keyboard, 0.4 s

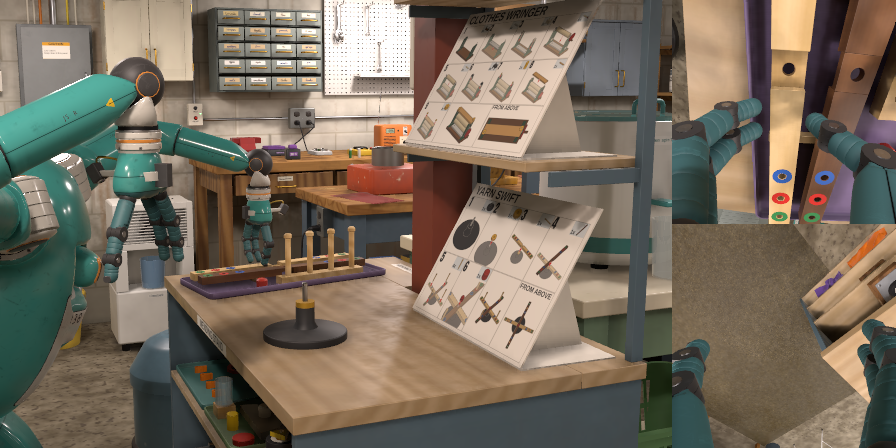R -262 231 1127, 0 100 -1, 34 1 94, 126, tips 0 -75 146, 12 74 147, -12 74 147. L -192 420 2070, 0 100 0, 53 0 -85, 37, tips 0 28 146, 12 -27 147, -12 -27 147. Base. Camera 470, 0 16 99, 100 0 0

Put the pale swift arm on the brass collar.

L> a1 f13 w1 x1
